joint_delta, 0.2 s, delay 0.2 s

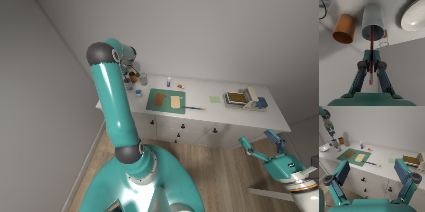R joints 5 12 131 89 57 32, 451 -50 312, 39 91 -14, 92 -39 2, 96. L joints 54 21 88 -52 46 84, 278 723 154, -15 48 -86, -96 -29 0, 6. Torso joints 528. Camera 103 56 691, 33 44 -84, 80 -60 0

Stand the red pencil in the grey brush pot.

L501518527464472550494
